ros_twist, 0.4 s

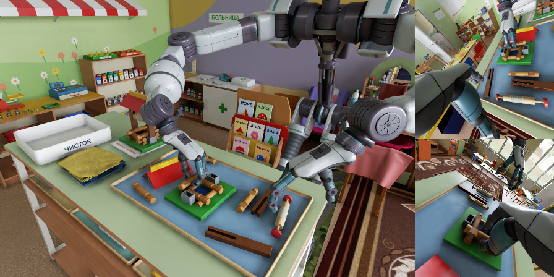R 742 -123 65, -1 3 -100, -7 100 3, 17, tips 21 40 152, 30 76 154, 6 77 154. L 705 230 143, 1 1 -100, -77 64 0, 119, tips 21 20 148, 30 -134 152, 6 -137 151. Camera 1239 387 563, -67 -60 -44, -67 75 1

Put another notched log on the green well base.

right_twist: {linear: {x: 0.000, y: 0.002, z: -0.023}, angular: {x: 0.00, y: 0.00, z: 0.00}}
right_gripper: {position: 0.002}
right_thumb: {thumb_x: -0.003, thumb_y: -0.028, thumb_z: 0.008}
right_index: {index_x: 0.001, index_y: 0.019, index_z: 0.005}
right_middle: {middle_x: -0.001, middle_y: 0.008, middle_z: 0.001}
left_twist: {linear: {x: 0.000, y: 0.000, z: 0.000}, angular: {x: 0.00, y: 0.00, z: 0.00}}
left_gripper: {position: 0.119}
left_thumb: {thumb_x: 0.000, thumb_y: 0.000, thumb_z: 0.000}
left_index: {index_x: 0.000, index_y: 0.000, index_z: 0.000}
left_middle: {middle_x: 0.000, middle_y: 0.000, middle_z: 0.000}
